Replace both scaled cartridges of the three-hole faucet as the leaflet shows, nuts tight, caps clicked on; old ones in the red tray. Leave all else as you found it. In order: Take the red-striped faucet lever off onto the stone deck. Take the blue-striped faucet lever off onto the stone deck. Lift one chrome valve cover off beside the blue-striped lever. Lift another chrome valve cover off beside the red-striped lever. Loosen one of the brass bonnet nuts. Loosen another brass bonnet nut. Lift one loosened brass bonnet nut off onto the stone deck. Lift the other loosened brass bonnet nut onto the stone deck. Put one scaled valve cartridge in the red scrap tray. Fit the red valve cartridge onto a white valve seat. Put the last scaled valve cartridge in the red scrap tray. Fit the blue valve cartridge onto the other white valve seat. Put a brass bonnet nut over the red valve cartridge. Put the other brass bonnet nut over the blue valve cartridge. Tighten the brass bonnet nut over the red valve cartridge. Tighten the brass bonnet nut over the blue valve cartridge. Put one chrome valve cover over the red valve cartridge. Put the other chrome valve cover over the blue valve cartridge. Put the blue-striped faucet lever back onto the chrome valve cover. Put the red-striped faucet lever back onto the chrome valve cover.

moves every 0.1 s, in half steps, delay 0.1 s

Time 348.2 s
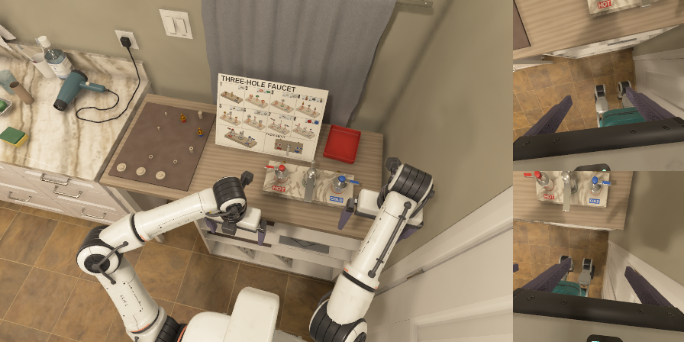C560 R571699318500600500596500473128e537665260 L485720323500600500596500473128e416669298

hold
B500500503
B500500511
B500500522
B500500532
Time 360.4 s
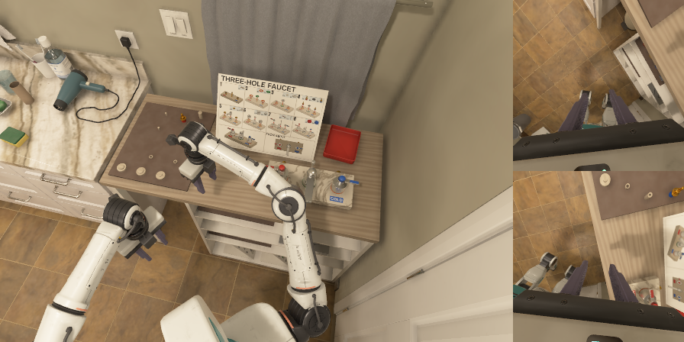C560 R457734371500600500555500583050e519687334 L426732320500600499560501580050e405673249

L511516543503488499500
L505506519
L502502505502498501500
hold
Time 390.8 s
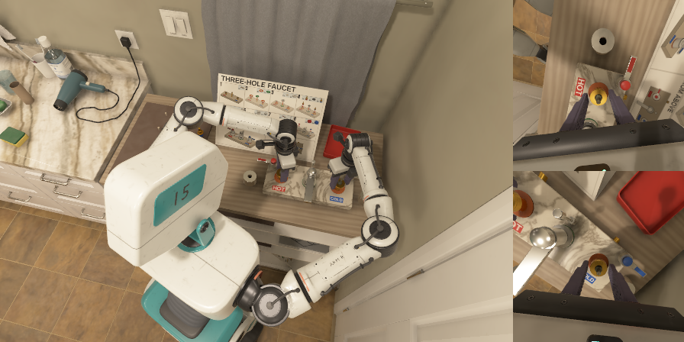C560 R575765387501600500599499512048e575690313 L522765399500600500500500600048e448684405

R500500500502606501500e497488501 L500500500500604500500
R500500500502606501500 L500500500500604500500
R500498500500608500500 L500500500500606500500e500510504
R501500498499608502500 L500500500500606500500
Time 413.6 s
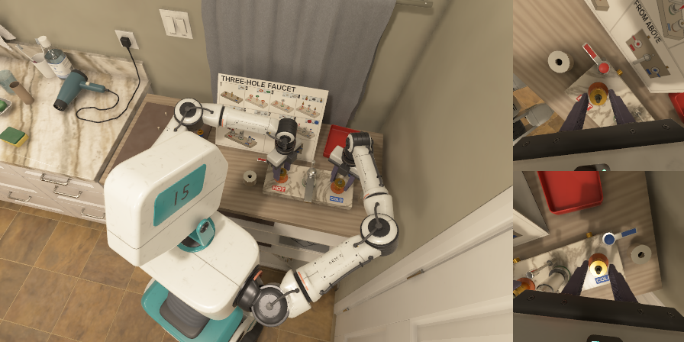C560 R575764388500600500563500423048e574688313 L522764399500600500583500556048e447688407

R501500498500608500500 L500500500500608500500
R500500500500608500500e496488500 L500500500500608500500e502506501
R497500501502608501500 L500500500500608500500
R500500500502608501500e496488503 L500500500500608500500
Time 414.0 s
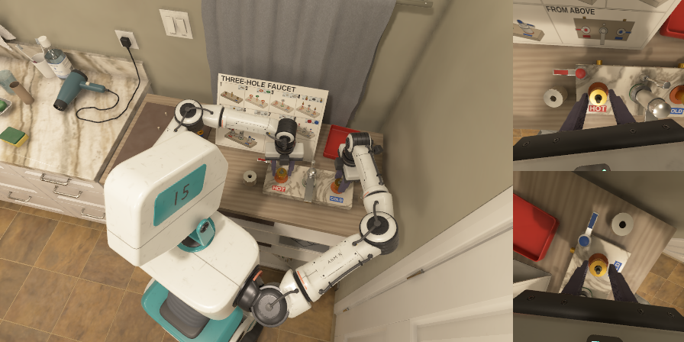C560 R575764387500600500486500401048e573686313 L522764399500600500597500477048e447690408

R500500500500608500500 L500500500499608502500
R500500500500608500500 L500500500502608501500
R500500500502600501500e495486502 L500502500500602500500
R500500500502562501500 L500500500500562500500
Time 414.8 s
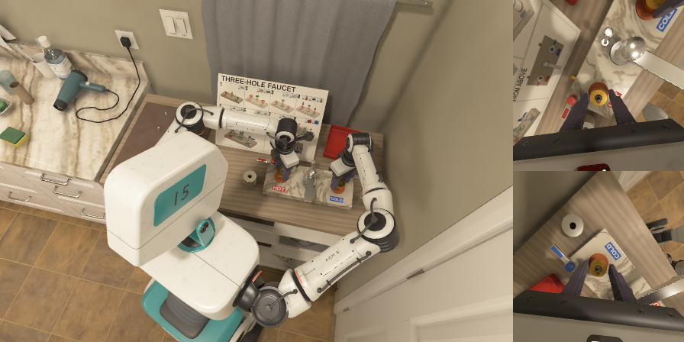C560 R575764387500600500414500450048e572682313 L522764399500600500542500409048e447693409

R500500500500498500460 L500500500500500500460
R500502500500500500460 L500500500500500500460
hold
L500500500500500500461
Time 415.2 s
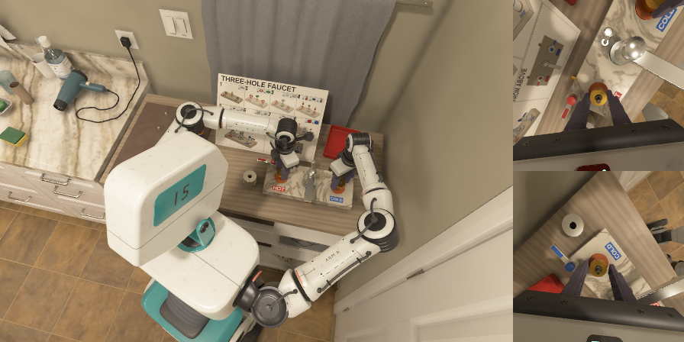C560 R575764387500600500414500449038e572682314 L522764399500600500542500409038e447693409

R500500500500500500490
R500500500500492500490 L500500500500492500500
R500500500500454500490 L500500500500454500500
R500500500500412500500 L500500500500412500500
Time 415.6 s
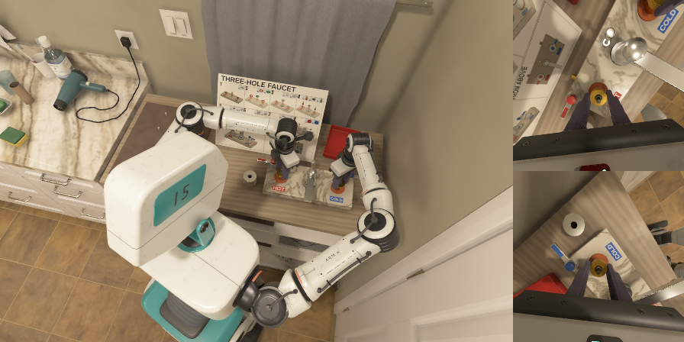C560 R575764387500600500422500437038e572683313 L522764399500600500555500417038e447693409

R500500500500396500500e505510498 L500500500500396500500e502486497
R498500499500392500500 L500500500500392500500
R498500499500392500500 L500500500500392500500
R498500499500392500500e503508499 L500500500500392500500
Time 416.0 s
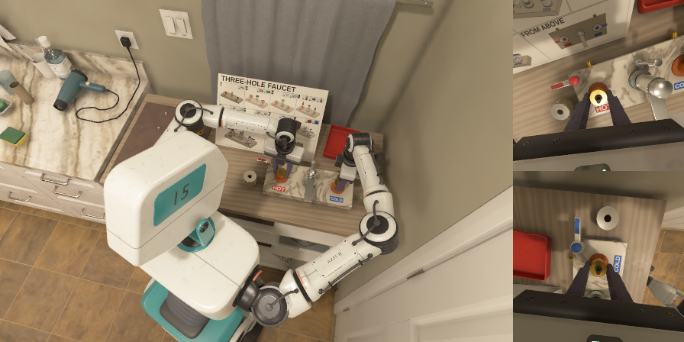C560 R575764388500600500492500400038e574686313 L522764399500600500599500483038e447691408

R498500499500392500500 L500500500500392500500
R498500499500392500500 L500500500500392500500
R498500499500392500500e504508497 L500500500500392500500e504482493
R499500497500392500500 L500500500500392500500
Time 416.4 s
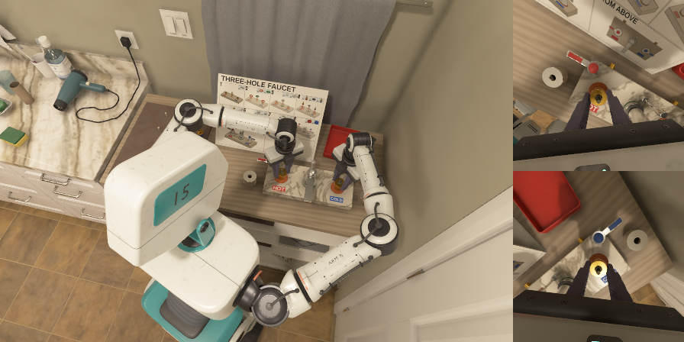C560 R575764388500600500568500427038e574688313 L522764399500600500579500561038e447688407

R499500497500390500500 L500500500500390500500
R499500497500390500500e503506499 L500500500500390500500
R499500497500392500500 L500500500500392500500
R499500497500392500500 L500500500500392500500
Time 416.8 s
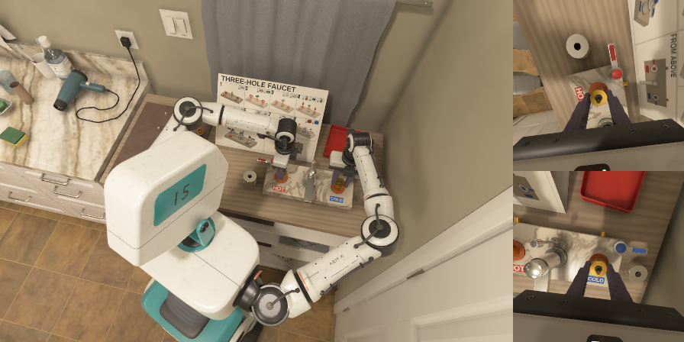C560 R575764388500600500600500501038e575690313 L522764399500600500509500600038e448685406

R499500497500392500500e503506499 L500500500500392500500
R499500497501392498500 L500500500500392500500
R501500498499392497500 L500500500500392500500
R501500498499392497500e500506500 L500500500500392500500e507480488
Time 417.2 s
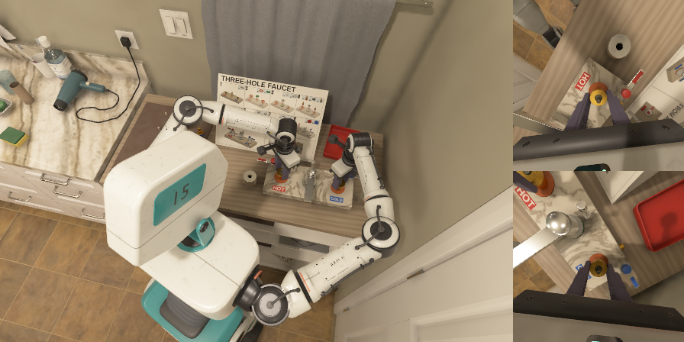C560 R575764388500600500567500574038e575692312 L522764399500600500433500574038e448681405

R501500498501392498500 L500500500500392500500
R501500498500392500500 L500500500500392500500
R501498498500392500500e501502498 L500500500500392500500
R501498498501392498500 L500498500500392500500
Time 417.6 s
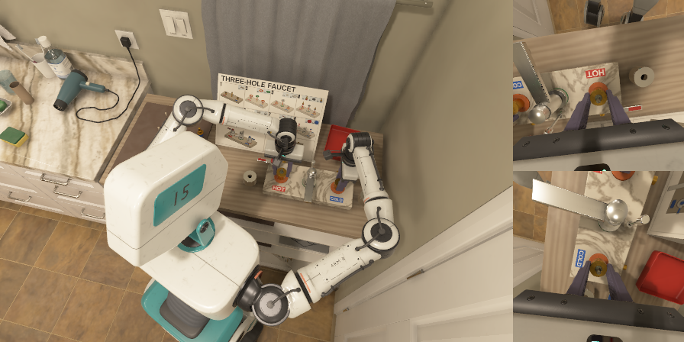C560 R575764388499600500491500600038e576694312 L522764399500600500400500500038e449677402

R501496498501392498500 L500498500500392500500
R501498498500392500500e499502502 L500496500500392500500e506472481
R500498500500392500500 L500496500500392500500
R500496500500400500500 L500496500502400501500
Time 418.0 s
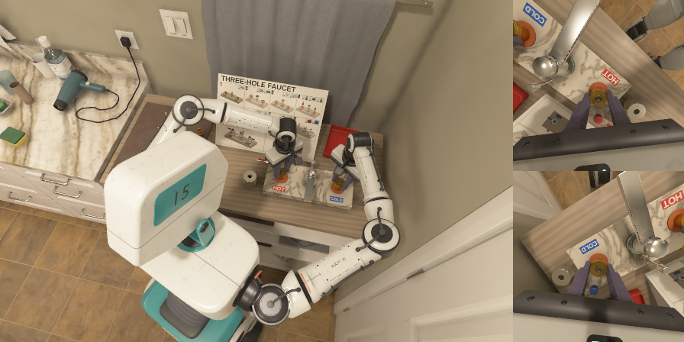C560 R575763387500600500420500561038e576694312 L522763399500600500432500426038e450672398

R500498500500438500500 L500498500502438501500
R500500500500478500500 L500498500500478500500
R500500500
hold
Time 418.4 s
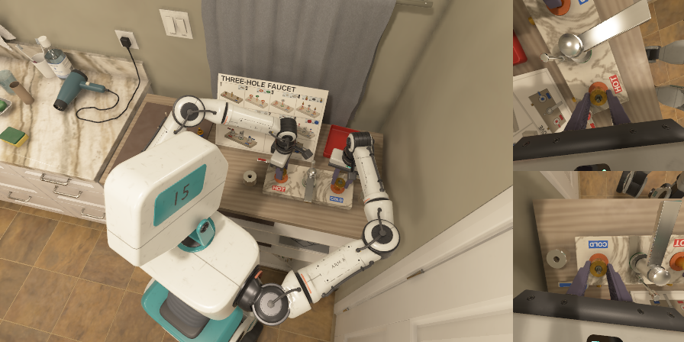C560 R575763387500600500407500536038e576695312 L522763399500600500455500411038e451670396

R500496500500502500500 L500498500500502500500
R500488500500508500500 L500490500500510500500
R500474500500518500500 L500476500500524500500
R500448500500536500500e494470503 L500454500500546500500
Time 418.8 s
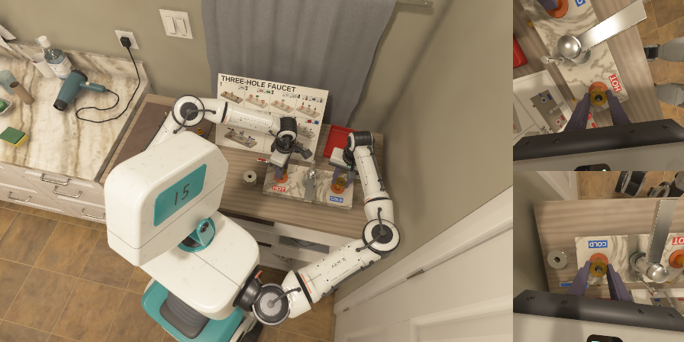C560 R575761387500600500409500542038e576694312 L522760399500600500447500415038e450669397

R496432500500554500500e491460500 L498440499500566500500
R481452489500568500500e498470492 L492446493500578500500
R464486478500576500500e507486479 L485464487500586500500
R453520469500580500500e513498473 L473496478499592502500
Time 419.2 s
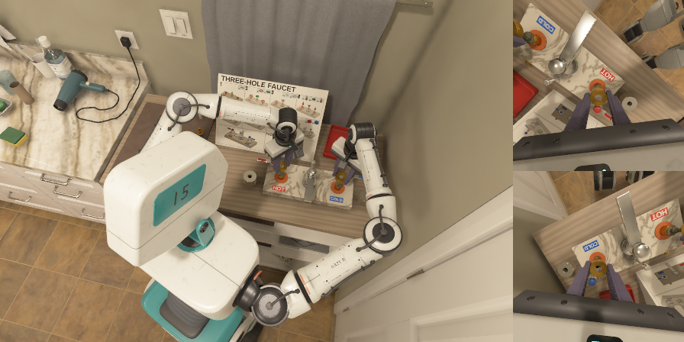C560 R571751385500600500440500580038e576688310 L520750398500600500410500457038e446667398

R446542465500580500500e514506476 L464522471499592502500
R454558472499578502500e512512484 L461536467500592500500
R468562480499574502500e507518495 L463538468500590500500
R484558488499558502500e504518500 L474550476499586502500
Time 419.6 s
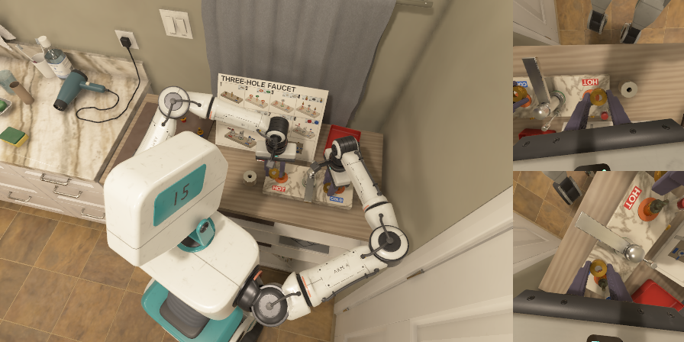C560 R561763379500600500495500600038e578690306 L512756391500600501404500526038e440670404

R495546497499540502500 L485560487497582501500
R500534500499520502500 L492556493498564499500
R500522500500506500500 L498544499500544500500
R500510500 L500530500500522500500
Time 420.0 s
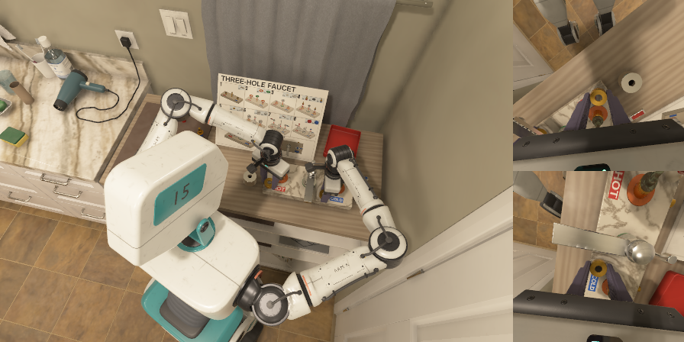C560 R561771378500600500514500599038e579693306 L510768389500600500428500569038e441678407

L500522500500506500500
R500500500 L500512500
hold
hold
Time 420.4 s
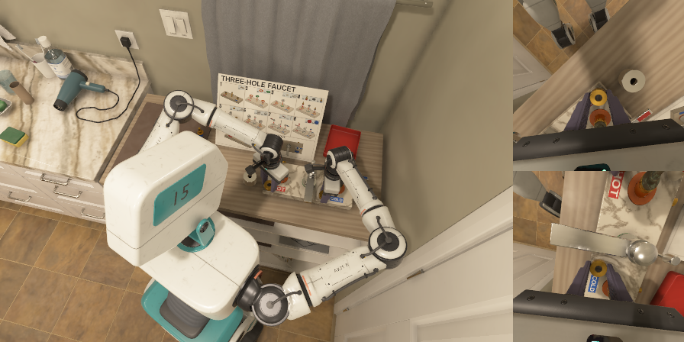C560 R561771378500600500514500599038e579694306 L510771389500600500430500571038e441679408

R500500500500500500510 L500502500500500500510
R500500500500500500508 L500502500500500500508
hold
hold
R500498500 L500496500
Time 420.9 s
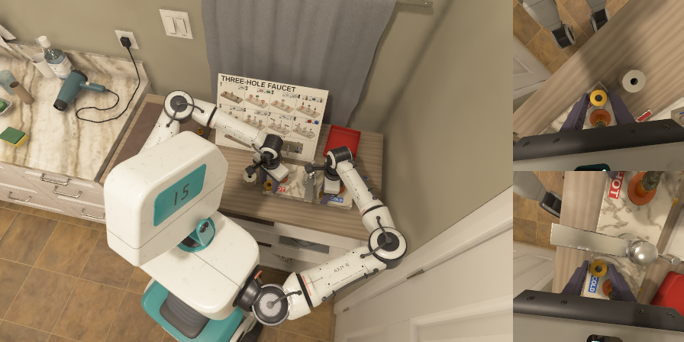C560 R561771378500600500514500599046e579694306 L510771389500600500430500571046e442679408

R500484500500502500500 L500482500
R500464500500506500500 L496466503
R500436500500512500500 L481452517
R497414501502516501500e492458493 L463446534
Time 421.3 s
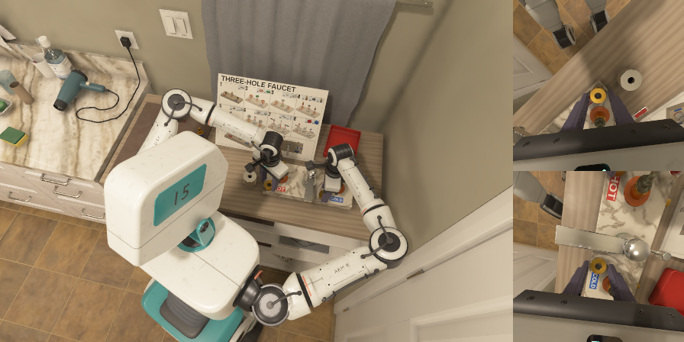C560 R561763378500600500519500598046e578690305 L508764391500600500430500571046e438676408

R483410509506528501500 L442464550
R467420518512542502500 L427490565
R443454532522558506500 L423502572e417502522
R424484545528570511500 L421502571e418502516
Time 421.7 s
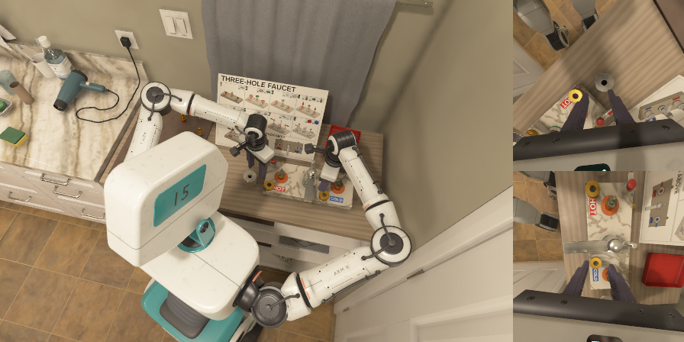C560 R554747383499599511548491587046e577682304 L494760404500600500430500571046e421675413

R415498549531576518500 L422502569
R413498550534578521500 L421504571
R413496550533576528500e491486509 L421502571
R415498549533572532500 L421502571
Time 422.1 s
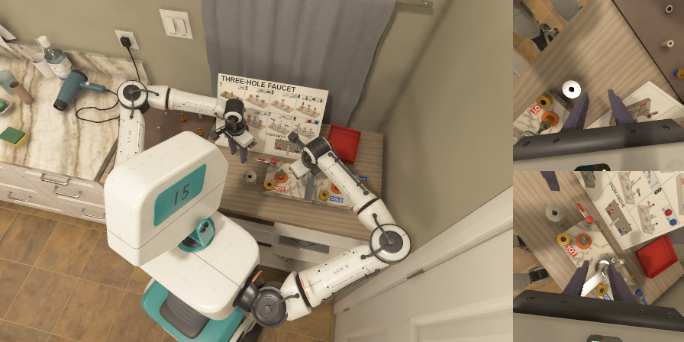C560 R535746393498593536589485543046e575680305 L476760419500600500430500571046e403678415

R425518543528562532500 L421502571
R439538535523550529500 L421502571e435514493
R464552519515528518500 L424502570e441512490
R488558505 L424502570e446516490
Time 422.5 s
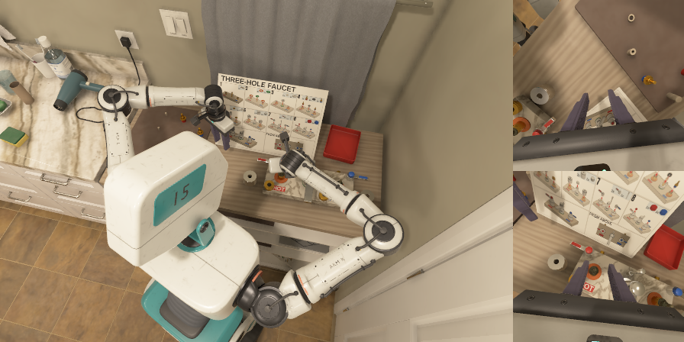C560 R521753401498585552600499506046e573682311 L459761435500600500430500571046e388682414

R500548500501502503500 L422502569e449520489
R501530498 L421502571e457518490
R501514498 L421504571e465516489
L421502571e471514491
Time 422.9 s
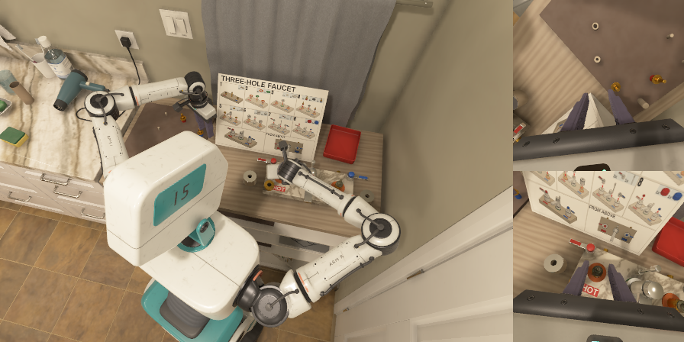C560 R521761401497585552600500505046e574686312 L442761451500600500430500571046e378686412

L421502571e478516494
R502500501 L424502570e484512496
L425502568e492508498
L429502566
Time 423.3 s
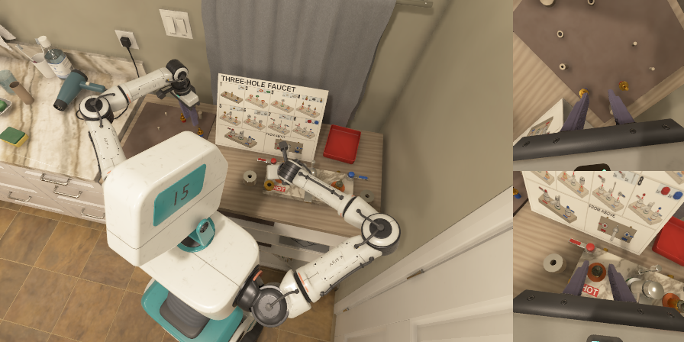C560 R522761401497585552600500505046e574686312 L425762466500600499430501571046e375689411

L445502549
L466500532
L485500515
L497500505
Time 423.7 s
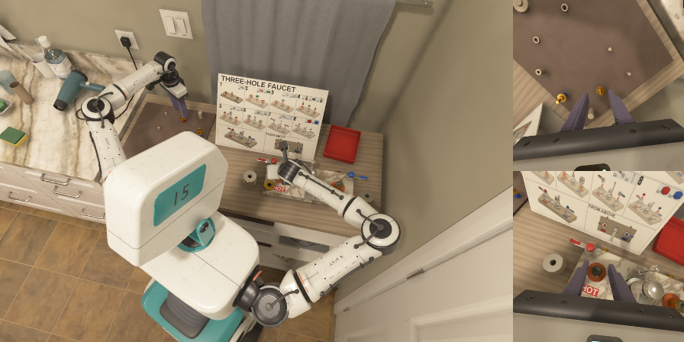C560 R522761401497585552600500505046e574686312 L416762474500600499430500571046e375690411

hold
L500500500
R500500500500500500460
R500500500500500500460
R500500500500500500460
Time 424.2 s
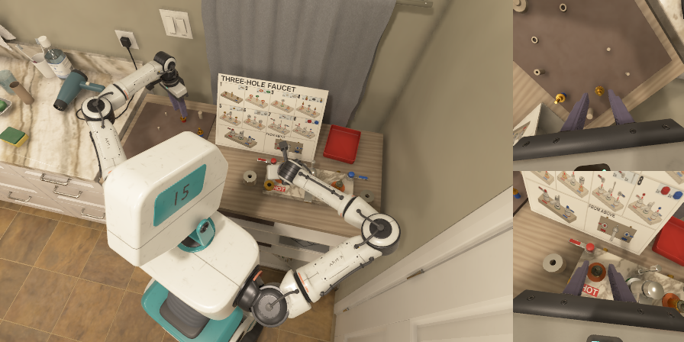C560 R522761401497585552600500505045e574686312 L416762474500600500430500571046e375690411

R500500500500500500465
hold
hold
R500498500 L500502500
R500484500 L500510504
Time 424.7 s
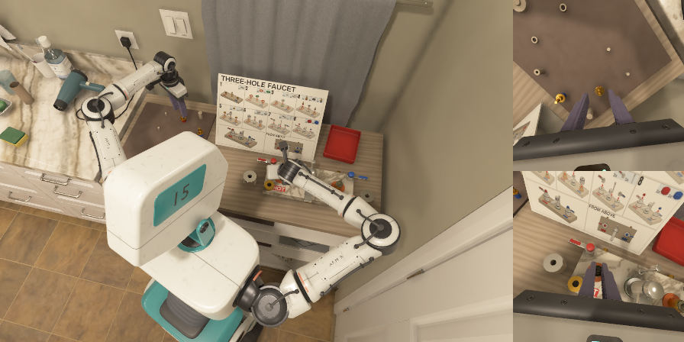C560 R521761401497585552600500505013e574686312 L416762474500600500430500571046e375690411

R500462500 L499522506
R500430500 L500534504
R505410503e494458483 L499540502
R532420513498506499500 L500534500
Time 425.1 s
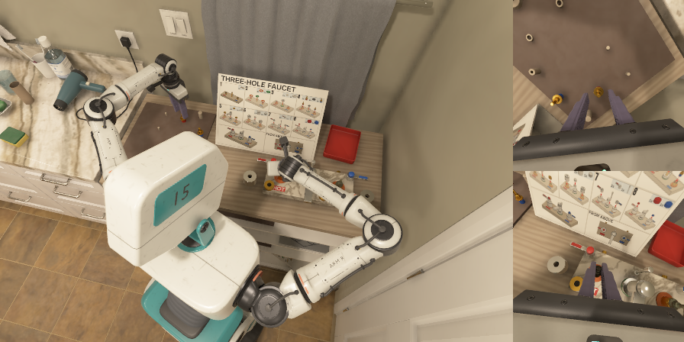C560 R522750401497585552600500505013e573680309 L416768475500600500430500571046e376692412

R562444528498512499500 L500524500e496516500
R584474538499516502500 Le496514500
R596492545499520502500 L500502500
R601500550498522499500
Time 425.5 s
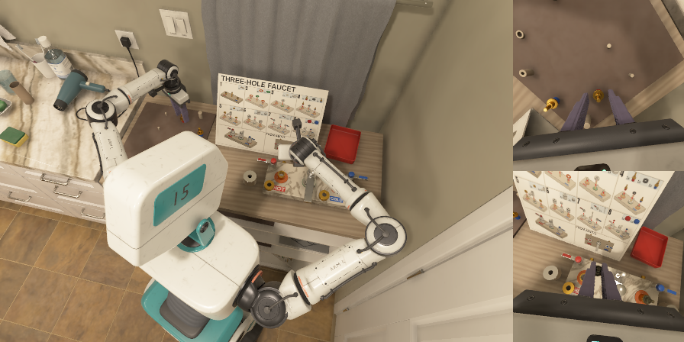C560 R536740407501586551600501496013e573679308 L416772475500600500430500571046e376695413

R599500553499522497500e493510521
R595502556501520498500e488508525
R594500557501520498500e484510532
R592500561501522498500e478514543
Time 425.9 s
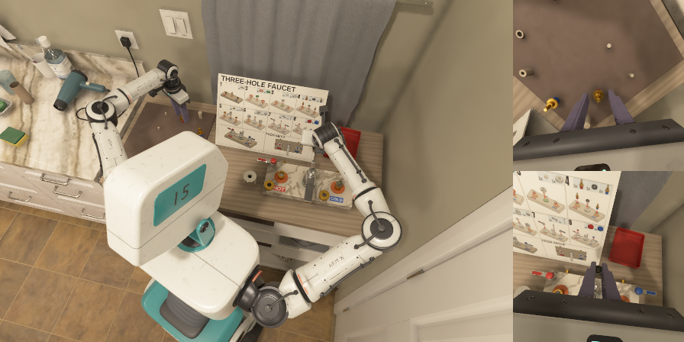C560 R558740419509587549598501480013e571682314 L416772475500600500430500571046e376695412

R590500564504522497500e473516549
R586500567504520497500 L500502500
R582502567504520497500
R570522560504518497500
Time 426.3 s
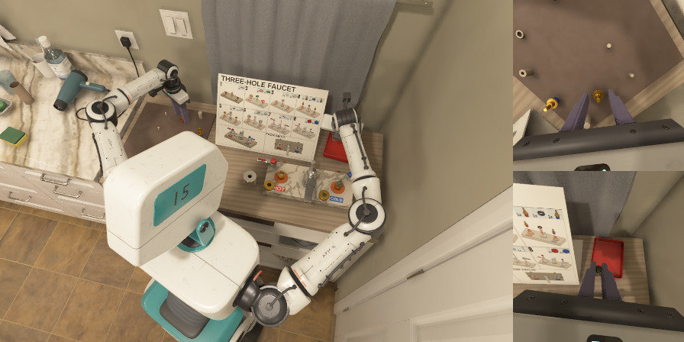C560 R578740433517586548594501465013e563687328 L416772475500600500430500571046e376695412

R556548552502514497500
R534574533502508497500
R511592513502504497500
R501578503
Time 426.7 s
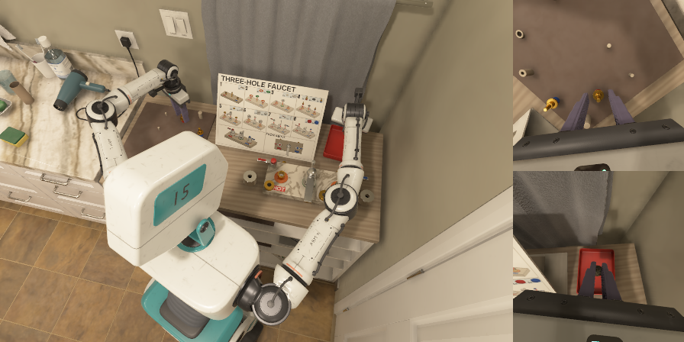C560 R588752442522586547590500457013e556698337 L416772475500600500430500571046e376695413

R500552500
R500526500
hold
hold
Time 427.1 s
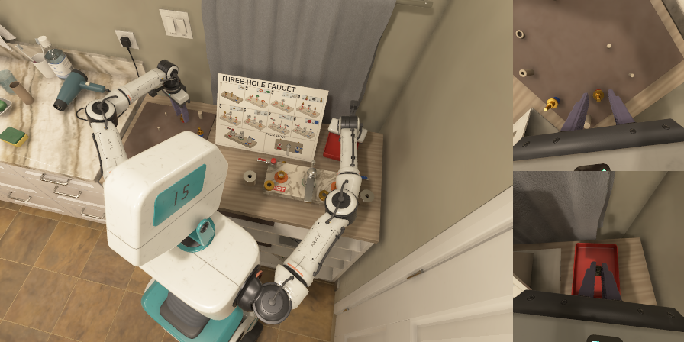C560 R588762442523585547590500457013e557702336 L416772475500600500430500571046e376695413

hold
L500500500500500500460
L500500500501500498460
L500500500501500498460
L500500500500500500469
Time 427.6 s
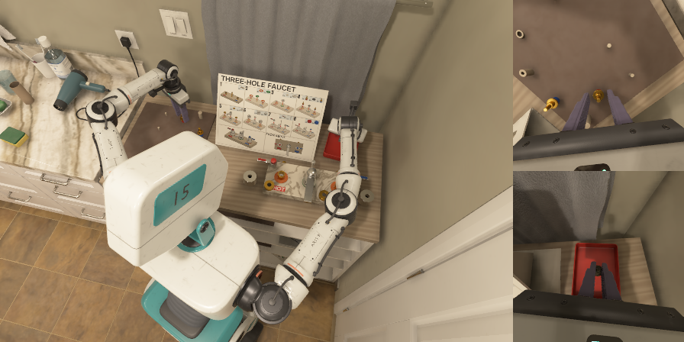C560 R588762442522585547590500457013e556702336 L416772475500600500430500571020e375695412

hold
hold
R498506499 L500492500
R498516499e501500498 L500478500
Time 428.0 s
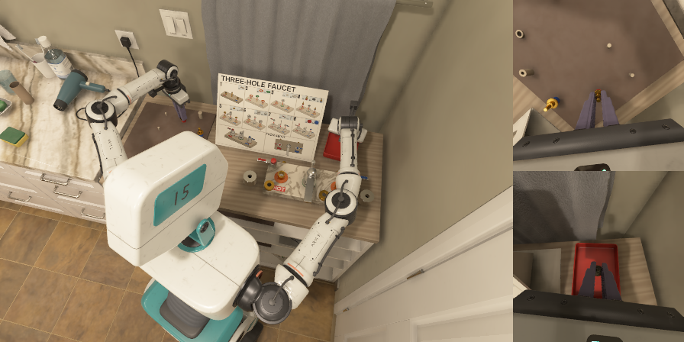C560 R588762442522585547590500457013e557702336 L416772475500600500430500571014e375695412

R500528500 L501454498
R499534502 L504426497
R500534500 L521422487
R500526500 L550448464
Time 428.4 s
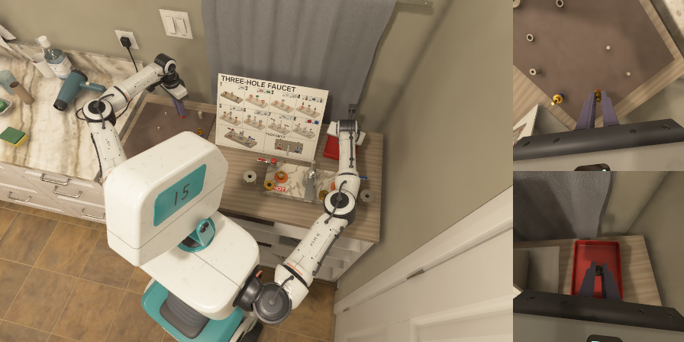C560 R587769442522585547590500457013e556705337 L417760475501600501430500571014e375691411

R500516500 L573476447
R500508500 L583492441e515480502
L584498440
L584500440
